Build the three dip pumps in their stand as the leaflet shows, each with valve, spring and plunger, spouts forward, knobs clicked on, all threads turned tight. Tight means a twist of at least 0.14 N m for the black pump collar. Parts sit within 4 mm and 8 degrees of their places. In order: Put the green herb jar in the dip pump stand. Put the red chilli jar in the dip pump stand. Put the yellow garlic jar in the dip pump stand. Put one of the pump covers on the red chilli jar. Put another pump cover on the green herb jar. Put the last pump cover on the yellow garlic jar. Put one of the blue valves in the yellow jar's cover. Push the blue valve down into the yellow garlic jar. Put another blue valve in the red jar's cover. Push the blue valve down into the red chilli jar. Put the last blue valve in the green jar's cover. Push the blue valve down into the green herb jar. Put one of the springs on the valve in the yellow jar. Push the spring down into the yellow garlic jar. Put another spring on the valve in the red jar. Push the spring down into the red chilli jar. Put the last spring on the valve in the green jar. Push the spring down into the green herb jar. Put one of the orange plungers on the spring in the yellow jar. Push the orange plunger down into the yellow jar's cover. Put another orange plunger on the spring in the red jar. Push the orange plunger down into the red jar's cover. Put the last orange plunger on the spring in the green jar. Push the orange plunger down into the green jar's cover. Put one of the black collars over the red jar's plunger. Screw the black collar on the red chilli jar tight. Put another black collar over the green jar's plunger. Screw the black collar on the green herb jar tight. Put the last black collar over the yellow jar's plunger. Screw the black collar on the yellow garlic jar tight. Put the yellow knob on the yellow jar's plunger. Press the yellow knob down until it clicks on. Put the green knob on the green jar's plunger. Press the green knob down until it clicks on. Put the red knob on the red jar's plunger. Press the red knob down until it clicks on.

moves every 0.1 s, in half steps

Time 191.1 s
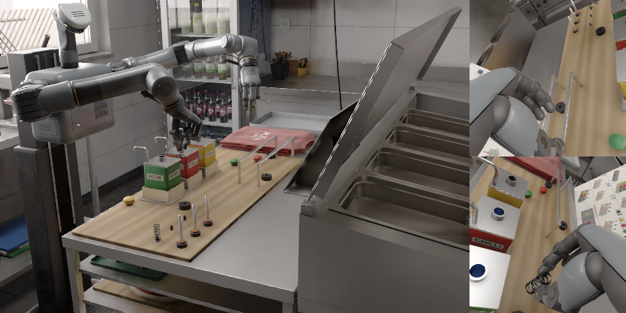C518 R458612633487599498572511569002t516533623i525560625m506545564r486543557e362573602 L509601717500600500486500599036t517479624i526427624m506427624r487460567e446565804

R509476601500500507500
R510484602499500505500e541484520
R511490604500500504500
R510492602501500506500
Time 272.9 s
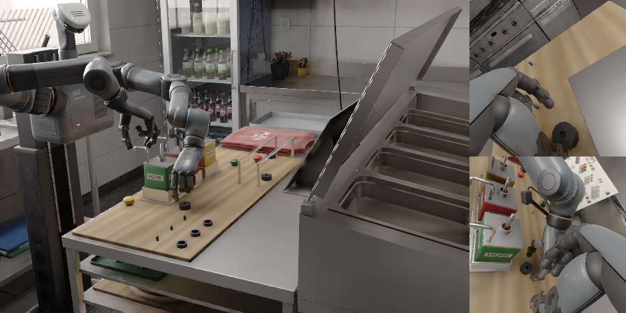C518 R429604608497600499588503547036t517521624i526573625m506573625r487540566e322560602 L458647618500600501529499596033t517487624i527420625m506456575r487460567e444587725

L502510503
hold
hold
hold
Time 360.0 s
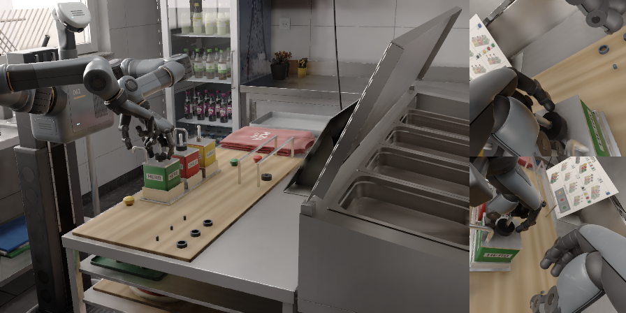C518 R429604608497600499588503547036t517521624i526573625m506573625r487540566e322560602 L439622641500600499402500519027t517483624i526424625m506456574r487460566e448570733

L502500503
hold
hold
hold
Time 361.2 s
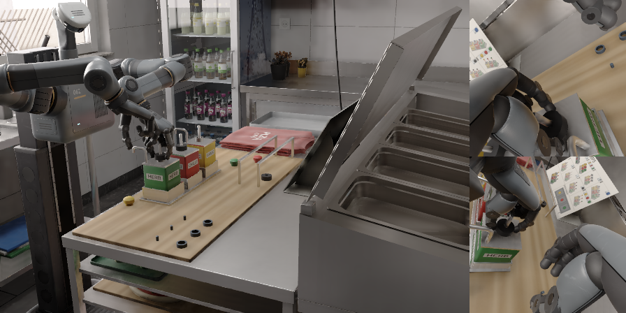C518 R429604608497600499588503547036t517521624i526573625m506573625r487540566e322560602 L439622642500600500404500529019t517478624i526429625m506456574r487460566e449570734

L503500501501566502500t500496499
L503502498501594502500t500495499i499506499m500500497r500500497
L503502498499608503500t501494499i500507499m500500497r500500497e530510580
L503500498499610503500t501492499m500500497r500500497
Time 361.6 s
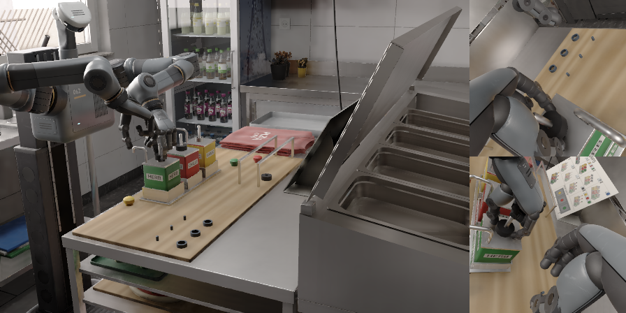C518 R429604609497600499588503547036t517521624i526573625m506573625r487540566e322559602 L439622642500600501445499584019t517478623i526430625m506456570r487460562e454571747

L501500497498604501500t501491498i499508498m500500497r500500497
L501500497498596501500t500490498i499509498m500500497r500500497e505494529
L501500497499592503500t501488498i499510498m500500497
L500500496499590503500i499511498m500500497r500499498
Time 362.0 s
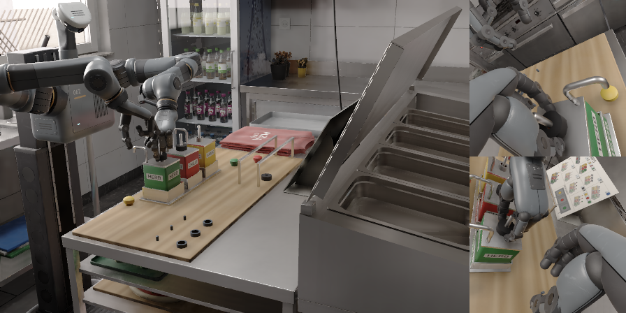C518 R429604608497600499588503547036t517521624i526573625m506573625r487540566e322560602 L440622641500600500514500599018t516478623i526431625m506456566r487460558e456571754

L497500495499590503500
L496500498501598502500m500499498
L496500498501596502500i499510497r500499499
L494500497501564502500
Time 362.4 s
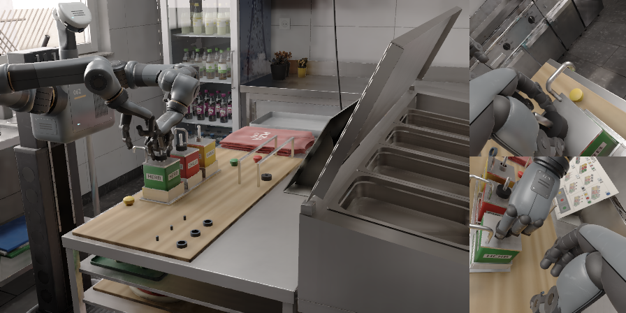C518 R429604608497600499588504547036t517521624i526573625m506573625r487540566e322560602 L439622641500600500572501569019t516479624i525431625m506455564r487458557e454579745

hold
L496500500500504500500
hold
hold
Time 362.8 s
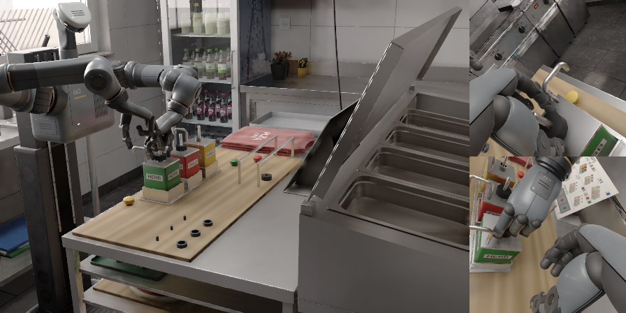C518 R429604609497600499588504547036t517521624i526573625m506573625r487540566e322560602 L439622641500600499575501566019t516479624i525432625m506455564r487458557e453580742

L499502498t501492499i499505499r500499500
L500500500502496499500t500499500i500501500r500499500
L498500501502482499500t500501500i500499500r500501500
L501502502500466500500t500502500i500499500r500501500
L504502502500440500500t501501500i500498500
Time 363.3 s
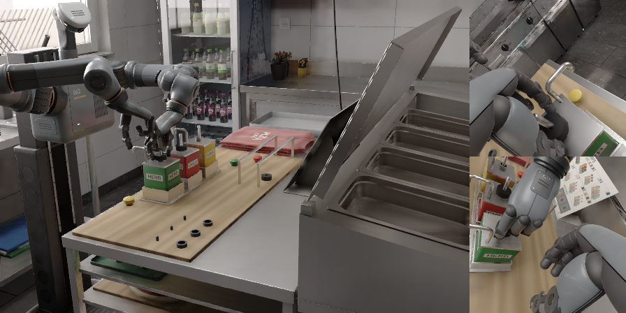C518 R429604608497600499588503547036t517521624i526573625m506573625r487540566e322560602 L439622640500600500566500575022t515482624i526431625m506455564r487458557e454579745

L504500502499418498500t501501500i500497500
L502498503499410498500t501503500i501494500m500501503r500501503
L500498504500410500500t500502500m500501507r500501505e504468530
L499500503500410500500t500501500i500497500m500502507r500501505
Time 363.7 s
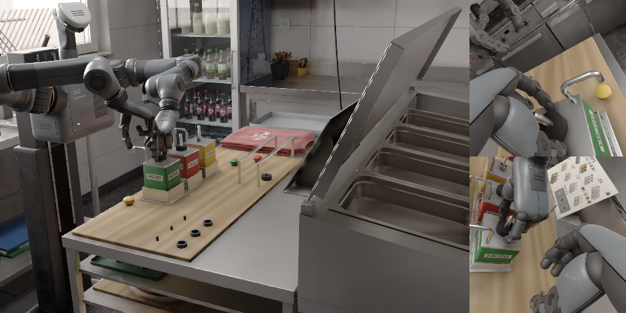C518 R429604609497600499588503547036t517521624i526573625m506573625r487540566e322560602 L440622641500600501509499600027t516484624i526425625m506456567r487459559e456572754

L501502502499406498500i500499500m500500506r500501506
L501500502499400498500m500500505r500500505
L498498501499394498500r500500504
L497498502499390498500
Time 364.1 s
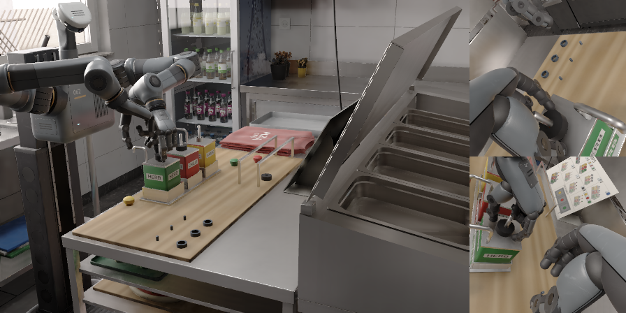C518 R429604609497600499588504547036t517521624i526573625m506573625r487540566e322560602 L439622642499600500439499579027t516484624i526424625m506457574r487460566e455570748

L497498502499388498500
L497498502501392497500e462496413
L497498502501430497500
L498498501502472499500
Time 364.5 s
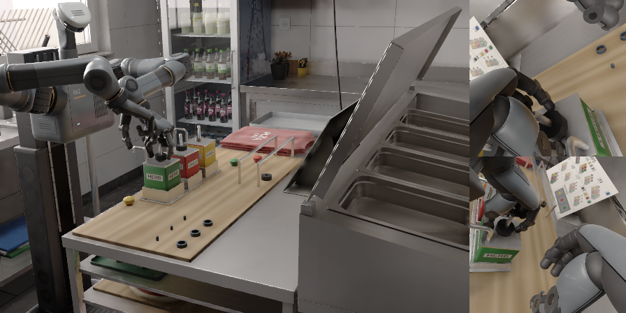C518 R429604608497600499588503547036t517521624i526573625m506573625r487540566e322560602 L439622642500600499402501521027t516484624i526424625m506457575r487460566e448569733

hold
hold
hold
hold
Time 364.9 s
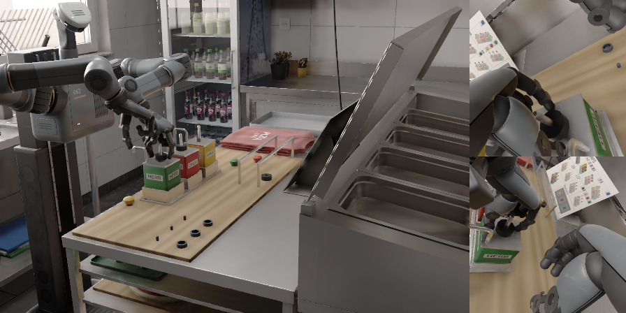C518 R429604609497600499588503547036t517521624i526573625m506573625r487540566e322560602 L439622642500600500402500518027t516484624i526424625m506457575r487460566e448569732

Lt500494500i499505500
L500500500500502500500
hold
L500502500500502500500t500495500i500499500
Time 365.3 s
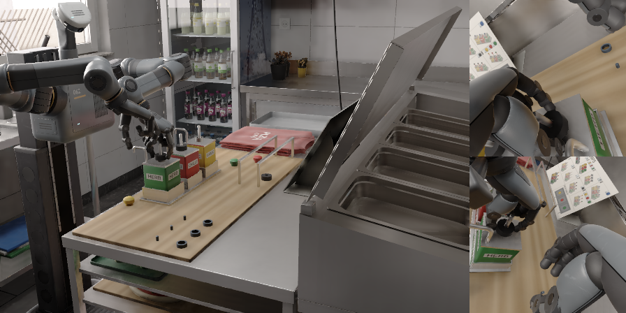C518 R429604608497600499588503547036t517521624i526573625m506573625r487540566e322560602 L439622642500600500402500519020t516479624i526428625m506457575r487460566e448569733

Lt501498500i500502500
L500500500500504500500t501495499i500507499m500500499r500500499
L500500500500518500500t501492498i499510498m500500497r500500497
L503500501500536500500
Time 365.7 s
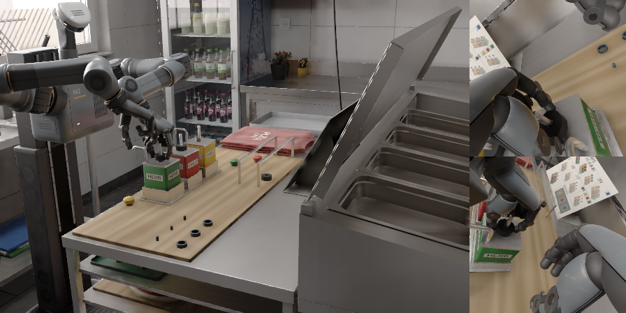C518 R429604608497600499588503547036t517521624i526573625m506573625r487540566e322560602 L439622642500600500403500525018t517477624i526429625m506457574r487460565e449569734

L503500498501566502500t500491498i499509498m500500497r500500497e525496555
L503502498501594502500t501490498m500500497r500500497
L503500498501608502500t501489498i499509498m500500497
L503500498499610503500t502487498i499510498m500500497r500500497e523514568
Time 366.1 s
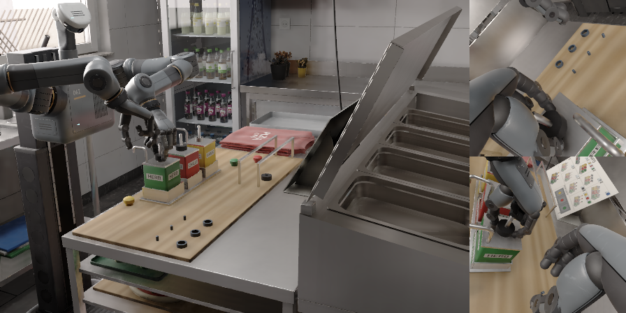C518 R429604609497600499588503547036t517521624i526573625m506573625r487540566e322560602 L439622642500600501437499578018t516478623i526430625m506457570r487460562e454571747

L502502496499604503500i499511498m500500497r500500497
L500500496498598501500m500500497e505492529
L500500496499592503500m500500497r500499498
L500500496499590503500
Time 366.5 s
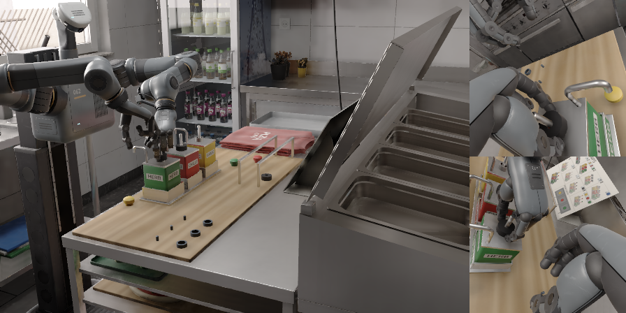C518 R429604609497600499588503547036t517521624i526573625m506573625r487540566e322560602 L440622641501600501506499600018t516478624i526430625m506457566r487460559e456571754

L499502494499590503500
L497502495501596502500m500499498r500499499
L496502498501596502500
L494502497500564504500
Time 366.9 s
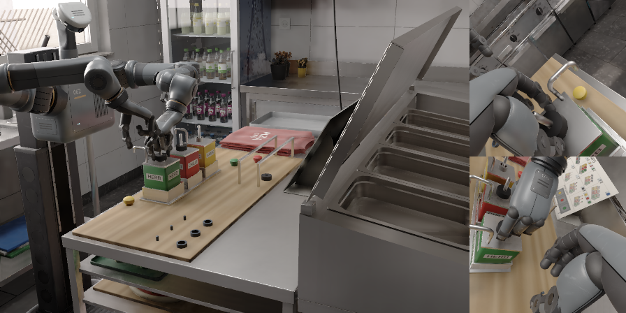C518 R429604609497600499588504547036t517521624i526573625m506573625r487540566e322560602 L440622641501600500568500573019t516478624i526430625m506456564r487458557e454579745

hold
hold
hold
L497502499t501490498i499507498r500499499
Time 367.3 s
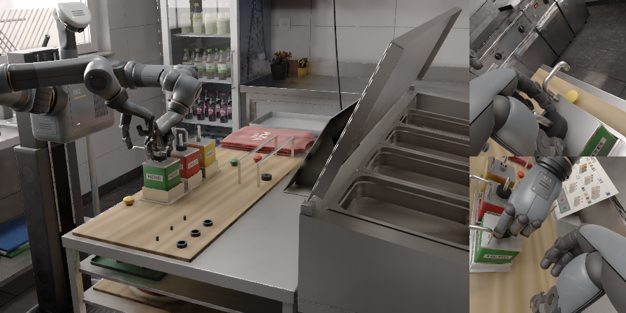C518 R429604609497600499588503547036t517521624i526573625m506573625r487540566e322560602 L439622641500600500575500566019t516478624i526431625m506456563r487458557e453580742

L497502499502496499500t501497500i500503500r500499500
L497502499500484500500t500501500i500499500r500501500
L498502501500466500500t500501500i500499500r500501501
L501502502500440500500t500501500i500497500
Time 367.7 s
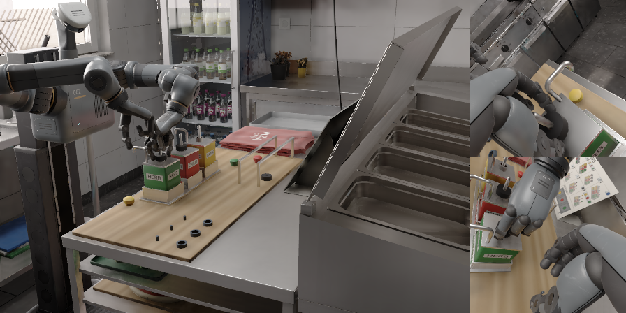C518 R429604608497600499588503547036t517521624i526573625m506573625r487540566e322560602 L439622641500600500566500575022t515481624i526430625m506456563r487458557e454579745

L502500503500418500500t501501500i500497500
L502498503500410500500t501504500i500495500m500500502r500500501
L499498503499410498500t501503500m500500506r500501505
L499500503499410498500r500502506e501486509
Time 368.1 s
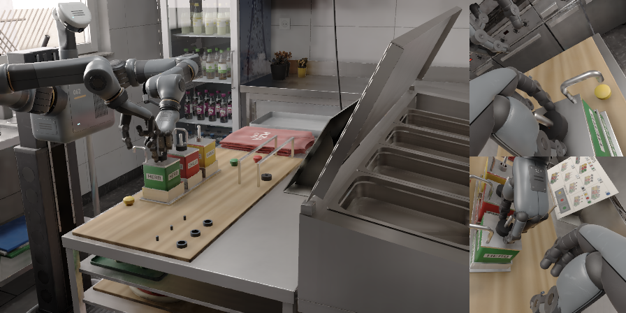C518 R429604608497600499588503547036t517521624i526573625m506573625r487540566e322560602 L440622641500600501509499600027t516484624i526425625m506456565r487459559e456571754

L499500503500404500500m500500506r500501506
L498500501499400498500m500500506r500500505
L498498501499394498500r500500503e485484449
L498498501499390498500m500500503
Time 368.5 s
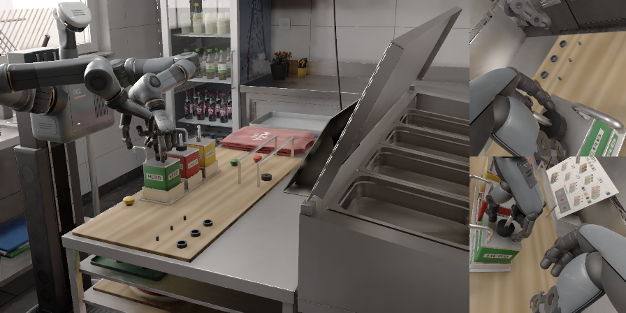C518 R429604608496600499588504547036t517521624i526573625m506573625r487540566e322560602 L439623642499600500440499580028t516484624i526424625m506456573r487460566e455570748

L498498501501388497500t500499500m500500502r500500501
L497498502501392497500e461494412
L497498502501430497500
L498498501502472499500
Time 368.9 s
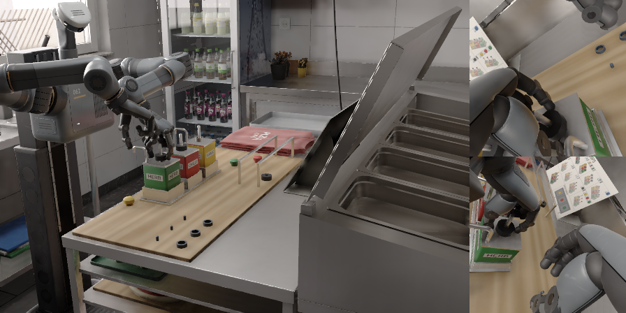C518 R429604608497600499588503547036t517521624i526573625m506573625r487540566e322559602 L439622642500600499402500522027t516483624i526424625m506456575r487460567e448569733

hold
hold
hold
hold
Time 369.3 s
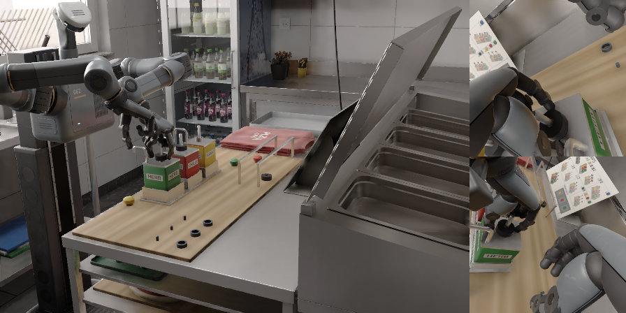C518 R429604609497600499588503547036t517521624i526573625m506573625r487540566e322559602 L439622642500600500402500519027t516483624i526424625m506456575r487460567e448569732

Lt500494500i499505500
L501500502500502500500
Li499505500
L501500502500502500500t500495500i500499500
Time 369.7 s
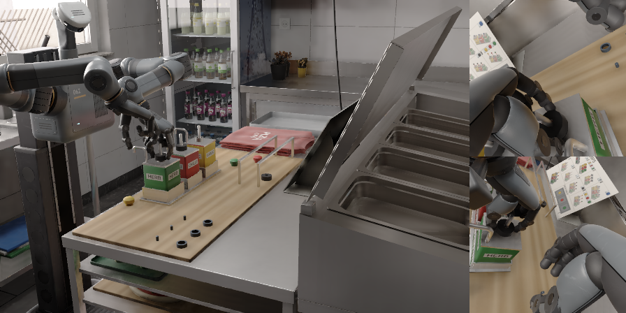C518 R429604608497600499588503547036t517521624i526573625m506573625r487540566e322559602 L439622642500600500402500520020t516479624i526427625m506456575r487460567e448569733

Lt501499499i500502499
L500500500500504500500t501494499i500507499m500500499r500500499
L503500501500516500500t501491498i499512498m500500497r500500497
L503500501500536500500t501488497i499513497
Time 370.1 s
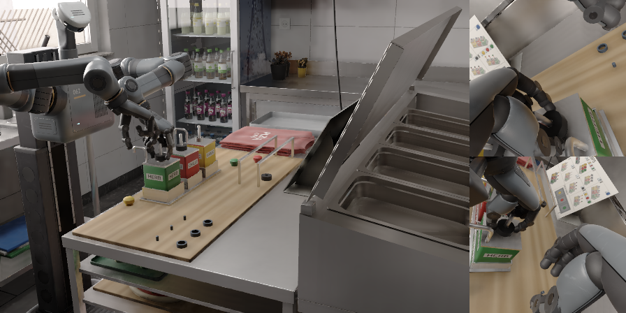C518 R429604608497600499588503547036t517521624i526573625m506573625r487540566e322559602 L439622642500600500403500525019t517478624i526429625m506456574r487460566e449569734

L503500501500566500500m500500497r500500497
L502500499499594503500t501487497i499512497m500500497r500500497e531506574
L503500498499608503500m500500497r500500497
L503500498499610503500m500500497r500500497e521508569
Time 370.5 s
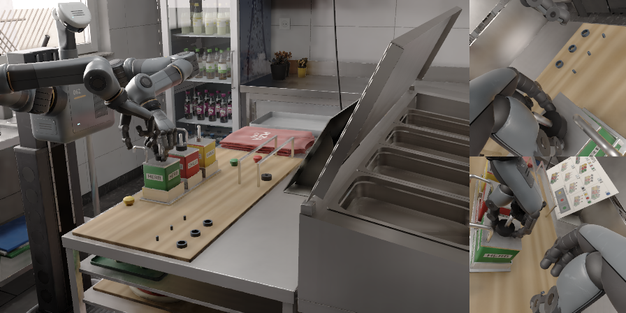C518 R429604608497600499588503547036t517521624i526573625m506573625r487540566e322560602 L439622642500600501437500577018t516477623i526430625m506456570r487460562e454570747

L503500498501604502500
L501500497498598501500m500500497r500500497e505494529
L501500497499592503500
L501500497499590503500
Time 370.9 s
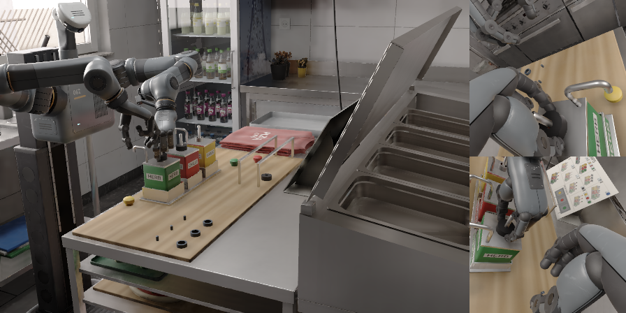C518 R429604608497600499588503547036t517521624i526573625m506573625r487540566e322560602 L440622642501600501506499600018t516477623i526430625m506456567r487460559e456570754

L499500494499590503500m500500497r500499498e498550469
L497500495501596502500e492576447
L496500498501596502500
L495500499500564504500m500499499r500498499
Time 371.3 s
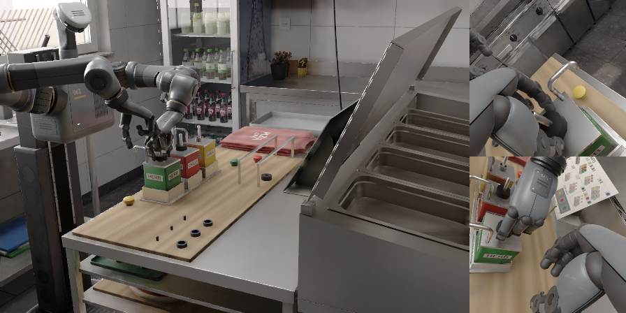C518 R429604609497600499588503547036t517521624i526573625m506573625r487540566e322560602 L440622641501600500568500573018t516477623i526430625m506456564r487459557e454582745

hold
hold
L496500500500502500500
hold
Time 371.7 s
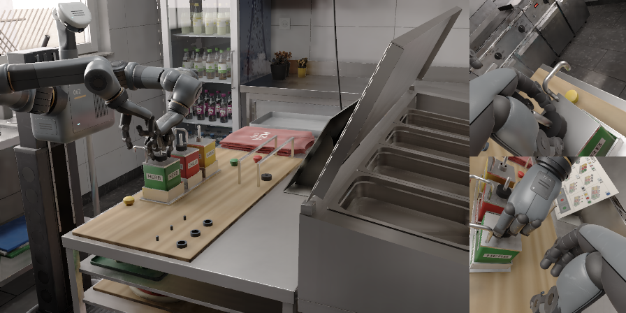C518 R429604609497600499588503547036t517521624i526573625m506573625r487540566e322560602 L440622641500600500575500566018t516477623i526430625m506455564r486457556e453583742

hold
L497500499500498500500t502491498i499508498
L499500498500494500500t501497500i500503500
L499502498500484500500t500501500i500499500
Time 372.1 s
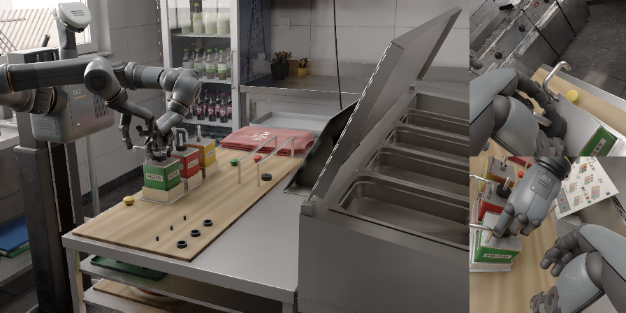C518 R429604608497600499588503547036t517521624i526573625m506573625r487540566e322560602 L440622641500600500574500567019t515478623i526430625m506455564r486457556e453583742

L500500500500466500500t500501500
L503502501502438499500t500501500i500498500e514478545
L503502501502416499500t500501500i500497500
L499498503499406498500t501502500i500496500
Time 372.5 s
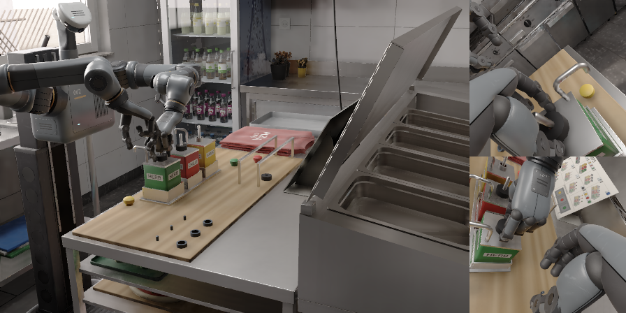C518 R429604608497600499588503547036t517521624i526573625m506573625r487540566e322560602 L440623641500600501540499592023t515481624i526428625m506455564r486457556e456579750

L498498504497406499500t501502500e506482531
L499498503497406499500
L500500500499400498500m500501502r500501502
L498500501499394498500
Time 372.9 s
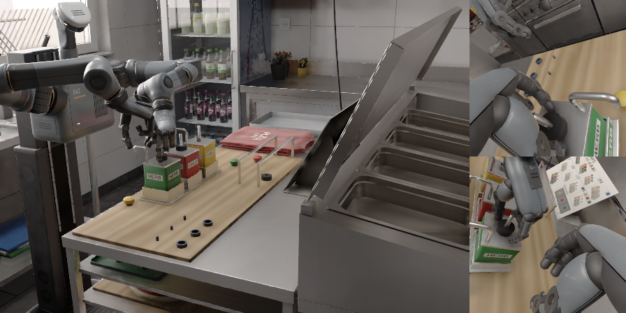C518 R429604609497600499588503547036t517521624i526573625m506573625r487540566e322560602 L440622641500600501470499595026t516483623i526425625m506455564r486457556e456575753

L497500502499390498500m500501503r500501503
L497498502501388497500m500500502e475488424
L497498502501388497500
L497498502501402497500
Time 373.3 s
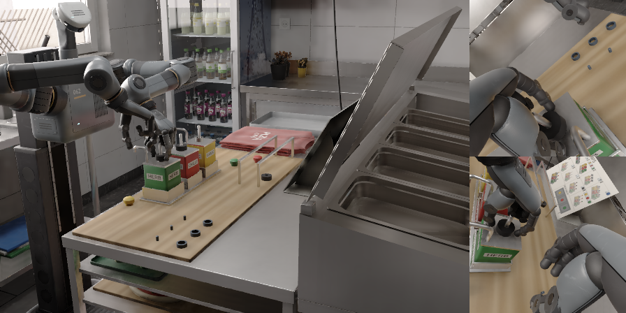C518 R429604608497600499588504547036t517521624i526573625m506573625r487540566e322560602 L439622642499600499410500543026t516483623i526425625m506456567r487458559e451574738

L497498502501442497500
hold
hold
hold
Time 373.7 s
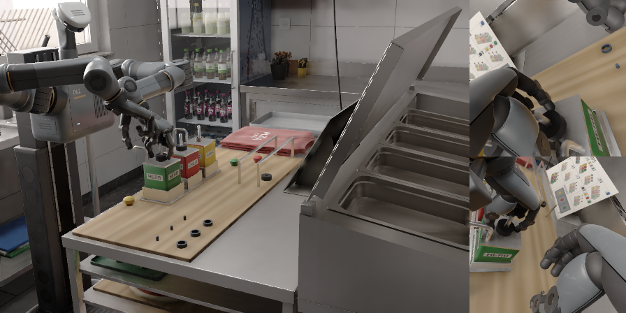C518 R429604608497600499588503547036t517521624i526573625m506573625r487540566e322560602 L439622642500600499402500518026t516483623i526425625m506456567r487458559e448575732

hold
hold
Lt501497500i500502500m500501508r500502508
L503500501t501495500i499504500e501494502
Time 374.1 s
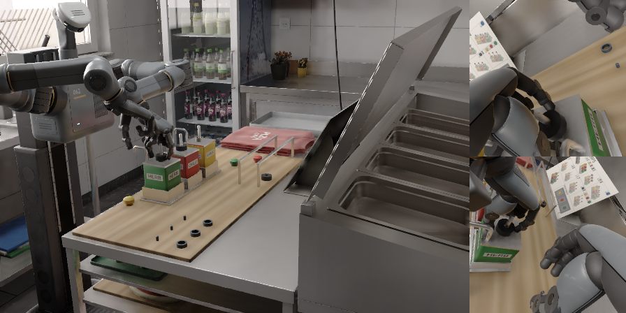C518 R429604608497600499588503547036t517521624i526573625m506573625r487540566e322560602 L439622642500600500402500519026t516483624i526425625m506456568r487459561e448575732

L504500502501502502500t501495500r500501506e500494500
Lt501495500i500499500e501498502
L501502502500502500500t500496500
L500500500500504500500t500501500i500501500
